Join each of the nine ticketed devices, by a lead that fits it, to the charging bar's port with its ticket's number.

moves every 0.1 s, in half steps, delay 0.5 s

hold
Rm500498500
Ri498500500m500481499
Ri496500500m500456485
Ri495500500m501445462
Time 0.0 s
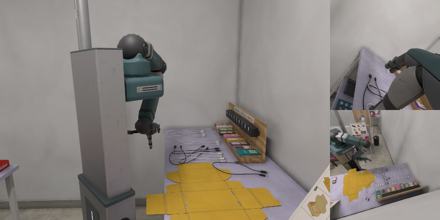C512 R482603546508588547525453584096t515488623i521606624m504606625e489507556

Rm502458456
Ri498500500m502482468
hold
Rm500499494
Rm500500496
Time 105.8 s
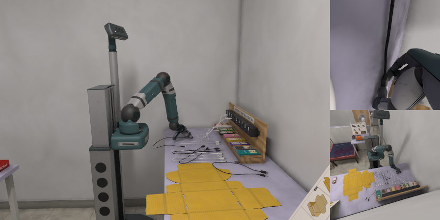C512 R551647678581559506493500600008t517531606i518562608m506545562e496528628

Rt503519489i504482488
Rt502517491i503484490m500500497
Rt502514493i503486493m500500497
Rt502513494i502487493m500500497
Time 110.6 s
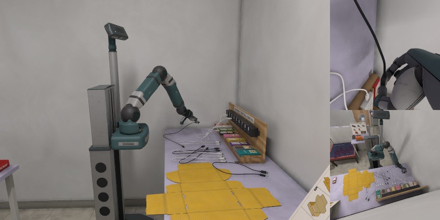C512 R563623693581558507491501600005t518533606i519560608m506545563e491518622

R515558500501502502500t501509495i502491495m500500499
R532550504501504502500
R526542504500504500500
R513528501
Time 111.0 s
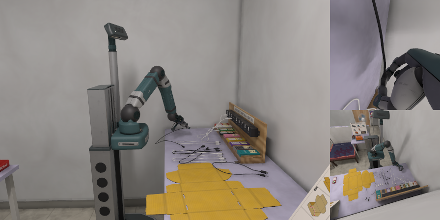C512 R545633689581558513484500599005t518533606i520560608m506545563e487518625

R504512499m500500501
Rt501510495i501490495
Rt501512494i502488493
Rt502514493i503486492
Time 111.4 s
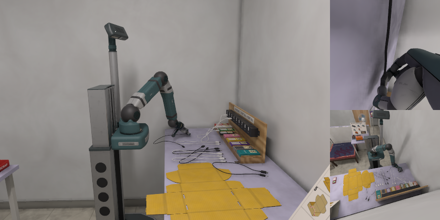C512 R548645689580558512486500599005t518533607i518560608m506545562e492528630

R502504499t501508496i501492496
Rt500501500i500499500
Rt500498500i499502500
hold
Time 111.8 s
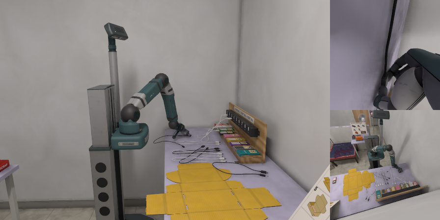C512 R549647689581558511486500599005t517533606i518561608m506545562e493531631

R499504498
R494504500i499501501
R489504499
R487504497498498501500
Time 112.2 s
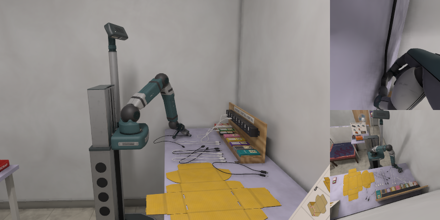C512 R549647690581558511486500599005t517533606i518561608m506545563e493531631

R489504497i500501500
hold
hold
hold
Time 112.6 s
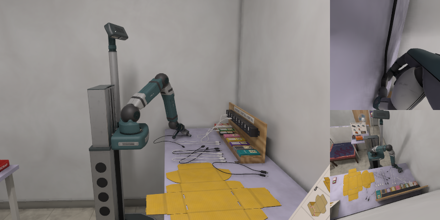C512 R548647689581558512486499599008t517531606i518562608m506545563e493531632

Rt501504500i501495500m500498512
hold
Rt501504500
Rt501505498i501494497m500501502
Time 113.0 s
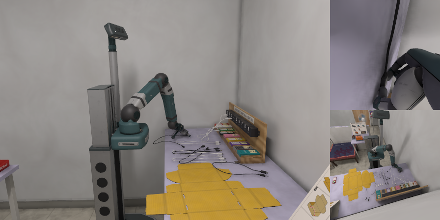C512 R547647689580558512485500599008t517531606i518563608m506545563e493530632

Rt502512493i503487492m500500497
Rt503518489i504482488
Rm500500497
Rt503519489i503482489m500500497
R499504498500500500500m500500497
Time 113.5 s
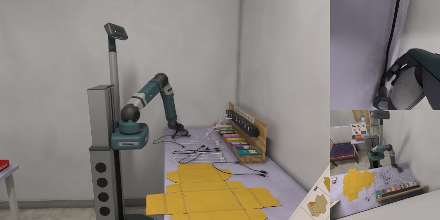C512 R547647689580558512485500599005t517533607i518562609m506543574e493530632

Rm500500497
hold
Rt502511495i502489495
Rt500501500i500499500m500500501
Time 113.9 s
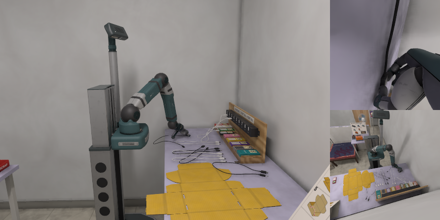C512 R547647689580558512485500599004t517533606i518561607m506543571e493530632

Rt500498500i500502500
Rt500495501i500504500
Rt500491500i499509500m500500502
Rt500490500i499510500m500500504
Rt501491500i499509500m500500504
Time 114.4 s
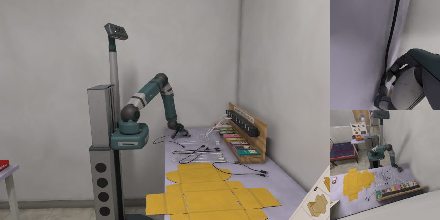C512 R547647689580558512485500599004t517534606i518561608m506543567e493530632

Rt501494501i499506501m500500504
R500492500
R500472500t501504500i500496500m500500501
R509448502t501512497i502488496m500500497
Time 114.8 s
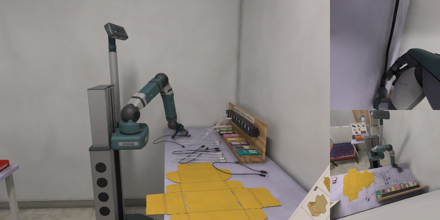C512 R547647689580558512485500599010t516529606i518564607m506543569e493530632

R523432502500504500500t501519494i503482493
R534434503t500499500i500499500m500500501
R532448504500504500500i499508504
R523466502t500490503
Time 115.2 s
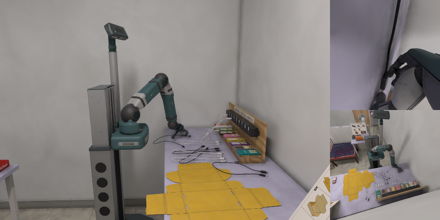C512 R547647689580558512485500599023t516521606i516574608m506543573e493530632

R513486501500502500500i499505502
Rt500498501
R500500500
hold
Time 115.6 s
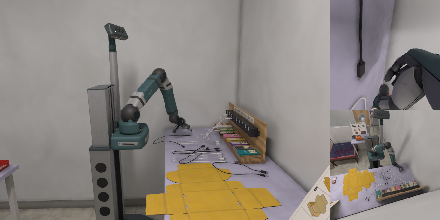C512 R551634690580558511487500599002t517534603i519560603m506543571e490521626

R496506499t500501500i500498500
R485518498500498500500t500505499i501494498m500500498
R472530497500496500500t500502499i500498499m500501500
R462544498500494500500t501507498i501494498m500500498
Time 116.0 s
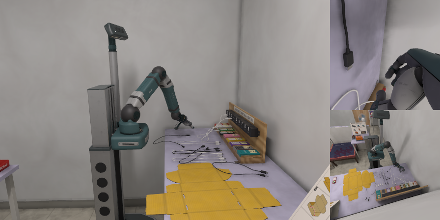C512 R554630690581559509489500599017t517524606i517570608m506543574e489519624

R462552498t500499501i500501501m500500502
R472550497500496500500
R485542498
R494536500
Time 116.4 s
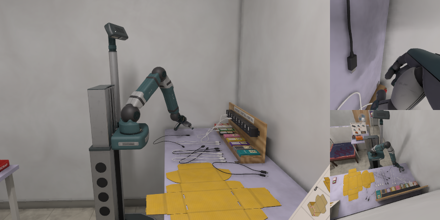C512 R552633690580559510488500599014t517526606i517566607m506543573e489520625

R498526501
hold
hold
Rt501500500
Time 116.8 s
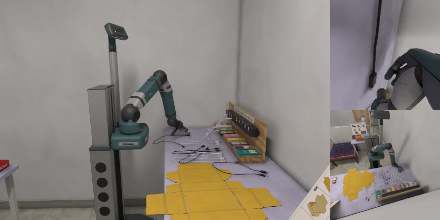C512 R545643689580558513484500599013t517527606i518567607m506543574e490525630

hold
Rt501505500i500495500
hold
Ri500495500
Rt501503500i501495500
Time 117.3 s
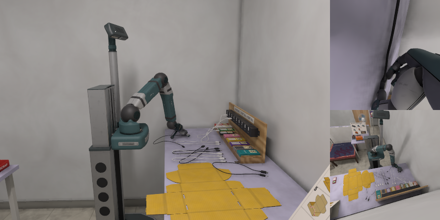C512 R545647689580558513484500599014t517526606i518567608m506543575e492530632

Ri501495500
Rt501499499i501498499
Rt501507496i501492495m500500497
Rt502515492i503486491
Rt502517491i503486491m500500497
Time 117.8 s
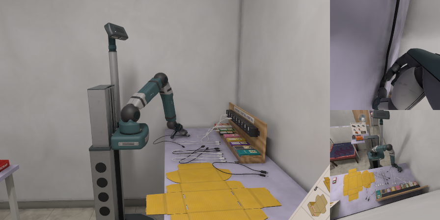C512 R545647689580559513484500599008t517530607i518562608m506543575e492530632

Rm500500497
Rt502517491i502484491m500500497
Rt502515492i503486492m500500497
Rt502516490i503484490m500500497
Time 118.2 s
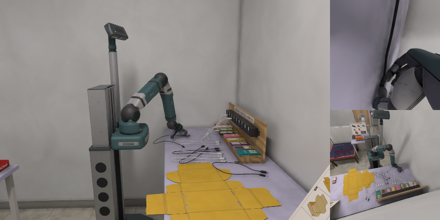C512 R545647690580559513484500599006t517531606i518559607m506543573e492530632

R502492499m500500497
R502470499i503484490m500500497
R504444501t502513492i501486492m500500497
R513422503500502500500t501508495i500490495m500500497
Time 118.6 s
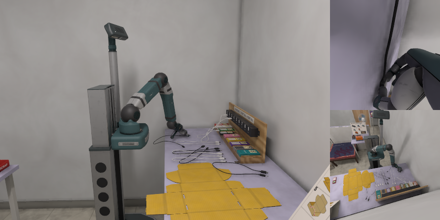C512 R544647689580559513484500599005t517532607i518560607m506543569e492530632

R531414506500504500500t501505496i501493496
R553416511498506499500m500501498
R573424512498508499500
R588438512498510499500
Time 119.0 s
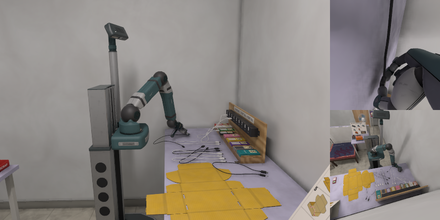C512 R545643689580559513484500599004t517532606i519560607m506543566e491527631

R594446510498510499500t500507495i501491496m500501500
R595448508498510499500t500509494i501489494
R596448504497510497500t500511493i502488493
R596448502497510497500t501513492i503486492
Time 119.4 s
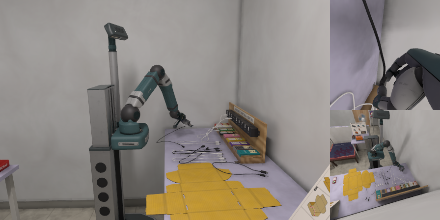C512 R553625691581558510487501599005t518532606i519560607m506544563e487517623

R596450497499510498500t501515491i503484491
R596450495499510498500t501516490i503484490
R595458493498508499500t502518489i503481489
R594474494498508499500t502519489
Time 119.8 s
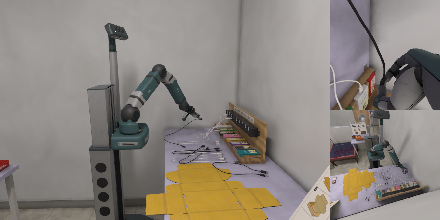C512 R573613693582558503494503600005t518532606i518560607m506545562e490516619

R584490496499508498500
R564502500
R541506499499504498500
R518504499t502518489i504482490
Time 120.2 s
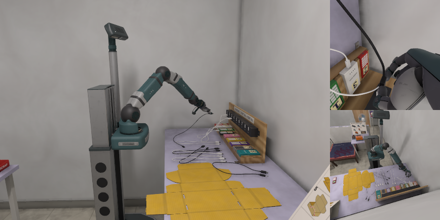C512 R594602692582557496502505600005t518533606i520560607m506545562e496519617

Rt501514491i502486492m500500499
Rt501510494i502490495
Rt501509494i501491495
R504508501t501508495i498491495
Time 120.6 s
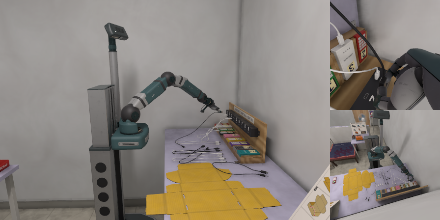C512 R610601691582556492506506600005t518532607i518560608m506545562e504528618

R513528501502502499500m500500501
R523542502
R532544502500502500500
R531532500500502500500
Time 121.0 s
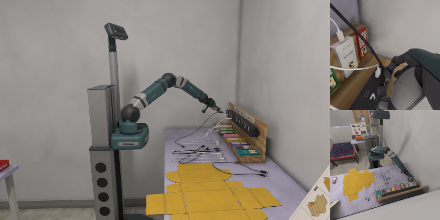C512 R612601691582556491507506600005t517533607i521560608m506545562e505530619

R529516501500502500500
R523504500500502500500
R512498499
hold
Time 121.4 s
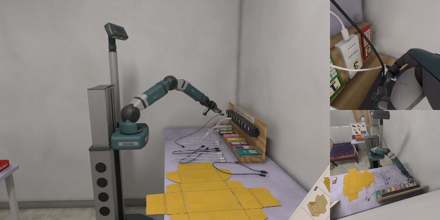C512 R615608692582556491508505600005t518532607i518560608m506545562e507534620

hold
hold
R506502500
R513502501
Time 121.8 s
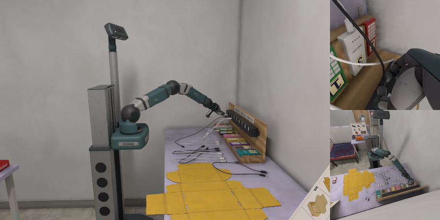C512 R621611692582556489510505599005t518532607i518560608m506545563e511542621

R516500500500502500500
R515500500
hold
Rt499510494i502488494
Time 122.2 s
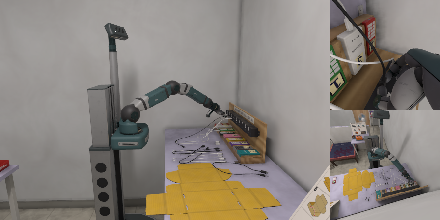C512 R621611692582556489510505599005t518532607i518560608m506545563e511542621

Rt500512493i503486493
R504500501t500514492i503485491
Rt500517490i503482489
R511504501t500519489i501481488
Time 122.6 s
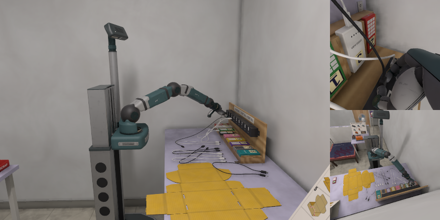C512 R624611692582556489510505599005t519532606i518560608m506545563e513545621

R515504502
R515502502
R509502502500500500500
hold
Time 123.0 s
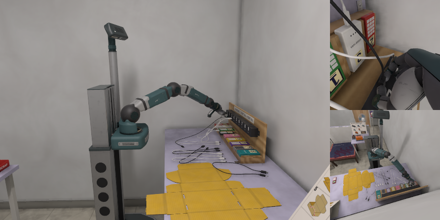C512 R624610691582556489511505599005t519532606i521560608m506545563e513545621

hold
R502500501t500511494i502489494
R499500502t500501500i500499500
Rt500498500i500502500
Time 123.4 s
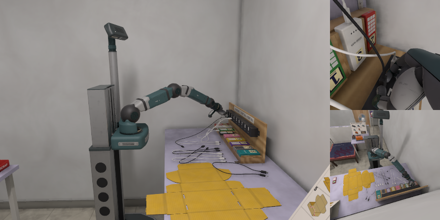C512 R625611691582556488511505599005t519532607i518559608m506545563e513547621

R496502501501500498500t500496500i500504500
R486504502502496485500t500495500i500505500
R474506505503490472500
R466508505504490468500t500499500
R470506504504492470500i499502500m500499502
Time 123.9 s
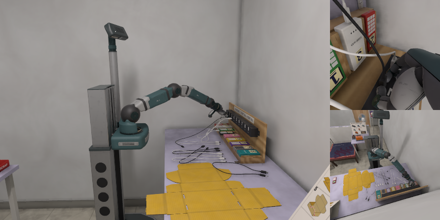C512 R625611691582556488511505599006t519532607i518560608m506545563e513547621

R483504498503494481500t499501500m500499506
R494502500500498492500m500498507
R500500500t499501499m500499507
Rt499501499m500500506
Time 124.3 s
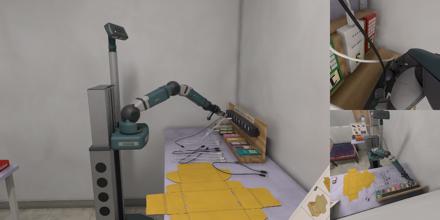C512 R622611692589545493507502600013t519527607i518564608m506545563e512543621

hold
Ri500500499
Rm500500501
R501500498
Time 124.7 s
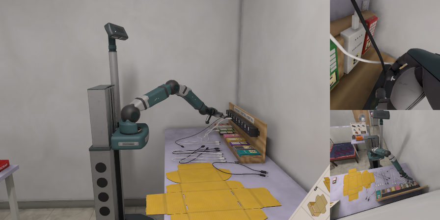C512 R619611693594534497504500600012t518527607i517566608m506543569e510542622

hold
hold
hold
Rt500505500i501496500
hold
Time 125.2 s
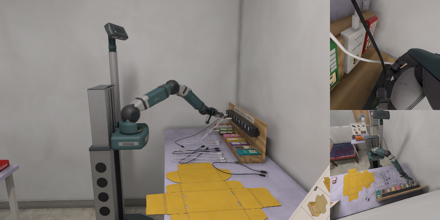C512 R619611693594534496504500600011t518528606i517566607m506543574e510542622

Ri500496501
Ri500496501
Rt500501500i500495500
Rt500499500i501495500
Rt500496500i501495500
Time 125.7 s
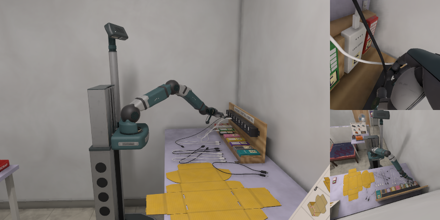C512 R619611693594534496504500600008t518530606i518564607m506543574e510542622

Ri501495500
Ri501495499
Ri500495499
Ri500495499
